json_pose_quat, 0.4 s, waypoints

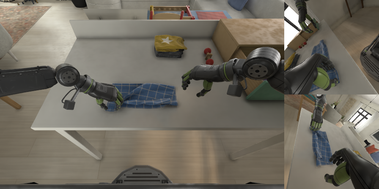R 417 -198 964, 5 5 -100, 61 79 7, 42, tips 15 18 125, 21 75 125, 4 76 125, -13 76 122, -27 78 109. L 393 134 873, 0 -1 -100, -7 100 -1, 34, tips 15 -22 125, 21 -71 126, 4 -72 125, -13 -72 121, -28 -74 109. Base. Head 0 54. Camera 96 0 1378, 59 0 -81, 0 -100 0
{"right": {"position": [0.417, -0.198, 0.964], "rotation": [0.013, 0.324, 0.946, 0.032], "gripper": 0.042, "thumb": [0.015, 0.018, 0.125], "index": [0.021, 0.075, 0.125], "middle": [0.004, 0.076, 0.125], "ring": [-0.013, 0.076, 0.122], "little": [-0.027, 0.078, 0.109]}, "left": {"position": [0.393, 0.134, 0.873], "rotation": [0.000, -0.035, 0.999, -0.006], "gripper": 0.034, "thumb": [0.015, -0.022, 0.125], "index": [0.021, -0.071, 0.126], "middle": [0.004, -0.072, 0.125], "ring": [-0.013, -0.072, 0.121], "little": [-0.028, -0.074, 0.109]}, "base": [0.000, 0.000, 0.000], "head": [0.000, 0.941]}

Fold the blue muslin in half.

{"right": {"thumb": [0.015, 0.018, 0.124], "ring": [-0.012, 0.076, 0.121]}, "left": {"position": [0.393, 0.133, 0.865], "rotation": [0.002, -0.035, 0.999, -0.006], "index": [0.022, -0.072, 0.126], "little": [-0.027, -0.073, 0.110]}}
